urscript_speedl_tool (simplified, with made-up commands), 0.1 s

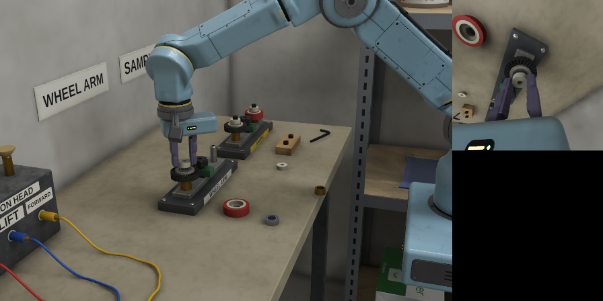R -105 389 968, -1 100 0, -95 -1 -30, 24. Camera 1337, -1 36 93, 100 3 0

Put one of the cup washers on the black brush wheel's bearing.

speedl(in_tool([0.000, 0.008, 0.023, 0.00, 0.00, 0.00]), a=5)
rq_move(254)
